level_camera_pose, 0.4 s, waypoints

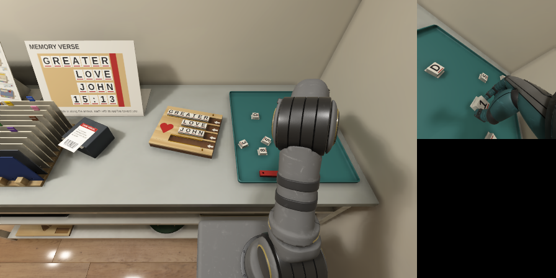R 322 562 543, -4 100 -4, 36 6 93, 11, tips 13 22 104, 12 56 105, 5 37 57. Base. Head 0 53. Camera 634, 0 79 61, 100 0 0
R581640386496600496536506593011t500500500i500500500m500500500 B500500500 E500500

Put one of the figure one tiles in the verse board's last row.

R548638376494600496582507557000t501512497i502488497m500500497
